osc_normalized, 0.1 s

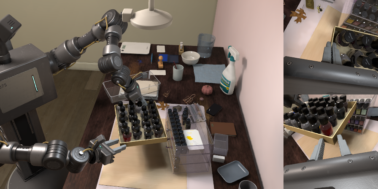R 667 165 190, 0 94 -34, 100 0 -1, 36. L 553 423 195, 29 43 -85, 82 -57 -1, 2. Camera 1289 -299 1049, -57 55 -61, 69 72 -1

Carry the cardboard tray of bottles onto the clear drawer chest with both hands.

[0.009, 0.026, 0.061, 0.013, -0.006, -0.038, 0.38, 0.039, 0.036, 0.055, -0.002, -0.002, -0.027, 1.00]
